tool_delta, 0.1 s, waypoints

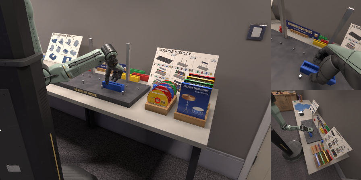R -141 405 1026, -25 96 15, 49 -1 87, 49, tips 20 22 149, 31 89 150, 8 89 150, -14 50 72. Base. Camera 485, 2 41 91, 100 -4 0

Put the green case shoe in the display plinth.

R535540474500500500500t500500500i500501500m500501500r500499506 B500500500
